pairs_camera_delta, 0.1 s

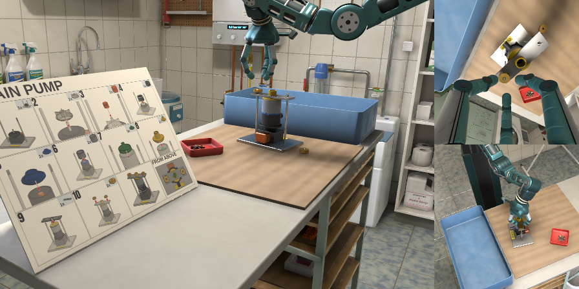R 132 -213 1254, -2 96 29, -47 25 -85, 36, tips 0 -27 153, 23 13 152, -23 13 153. Base. Camera 371, 2 -96 -29

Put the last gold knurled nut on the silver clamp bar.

position x=+3 y=-2 z=-5 rotation rx=+0.2 ry=-8.6 rz=-2.6 grip=+1 thumb thumb_x=+0 thumb_y=+1 thumb_z=+0 index index_x=+0 index_y=+0 index_z=+0 middle middle_x=+0 middle_y=+0 middle_z=+0 | base forward=+0 left=+0 turn_left=+0.0
